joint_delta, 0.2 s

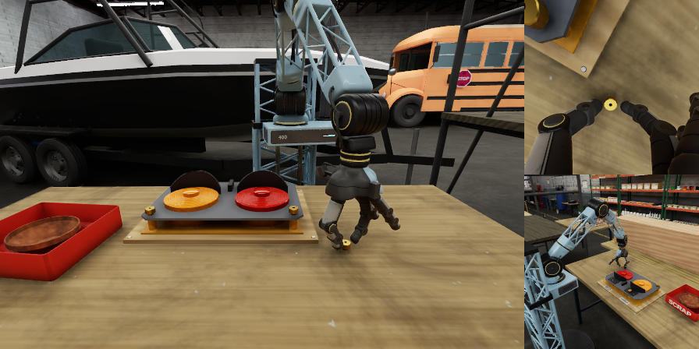R joints 15 45 19 97 -21 41 -96, 760 -14 14, 0 0 -100, -37 93 0, 30, tips 0 -28 176, 30 124 157, 0 26 178, -30 124 157. Torso joints 528. Base. Camera 1264 -262 341, -95 10 -31, 11 99 -1

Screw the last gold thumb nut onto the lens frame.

R498504497501499495504501t500500500i500499500m500500500r500500500 B500500500
